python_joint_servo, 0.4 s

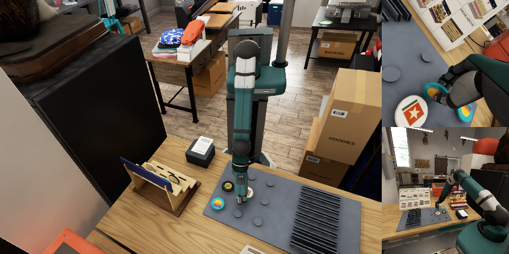R joints -1 54 93 -1 0, 681 25 940, -6 0 -100, 100 2 -6, 11, tips 15 34 125, 23 60 126, 7 60 125. Torso joints 782. Base. Camera 1194 41 1845, -69 -26 -68, -23 96 -13
arm.servo_j([-0.016, 0.948, 1.623, -0.015, 0.000])
arm.gripper.move(0.011)
arm.move_thumb(0.015, 0.034, 0.125)
arm.move_index(0.023, 0.060, 0.126)
arm.move_middle(0.007, 0.060, 0.125)
torso.move(0.782)
base.move(0.000, 0.000, 0.000)

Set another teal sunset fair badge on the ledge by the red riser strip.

arm.servo_j([-0.016, 0.941, 1.626, -0.012, -0.003])
arm.gripper.move(0.005)
arm.move_thumb(0.015, 0.040, 0.125)
arm.move_index(0.023, 0.054, 0.126)
arm.move_middle(0.007, 0.055, 0.125)
